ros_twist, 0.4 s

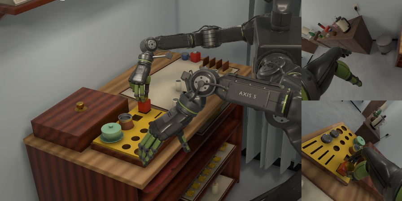R 538 -147 905, 2 4 -100, 26 97 4, 29, tips 16 20 125, 24 65 126, 6 63 125, -10 43 56, -22 42 51. L 342 490 1097, 0 0 -100, -92 -38 0, 96, tips 15 12 123, 21 -106 124, 4 -106 125, -13 -107 122, -28 -104 102. Base. Camera 185 1368 1750, 18 -86 -49, -98 -18 -6

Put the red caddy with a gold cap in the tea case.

right_twist: {linear: {x: -0.001, y: 0.001, z: -0.021}, angular: {x: 0.00, y: 0.00, z: 0.00}}
right_gripper: {position: 0.014}
right_thumb: {thumb_x: 0.000, thumb_y: 0.000, thumb_z: 0.000}
right_index: {index_x: 0.000, index_y: 0.000, index_z: 0.000}
right_middle: {middle_x: 0.001, middle_y: 0.003, middle_z: 0.001}
right_ring: {ring_x: 0.000, ring_y: 0.000, ring_z: 0.000}
right_little: {little_x: 0.000, little_y: 0.000, little_z: 0.000}
left_twist: {linear: {x: 0.000, y: 0.000, z: 0.000}, angular: {x: 0.00, y: 0.00, z: 0.00}}
left_gripper: {position: 0.096}
left_thumb: {thumb_x: 0.000, thumb_y: 0.000, thumb_z: 0.000}
left_index: {index_x: 0.000, index_y: 0.000, index_z: 0.000}
left_middle: {middle_x: 0.000, middle_y: 0.000, middle_z: 0.000}
left_ring: {ring_x: 0.000, ring_y: 0.000, ring_z: 0.000}
left_little: {little_x: 0.000, little_y: 0.000, little_z: 0.000}
cmd_vel: {linear: {x: 0.000, y: 0.000}, angular: {z: 0.000}}
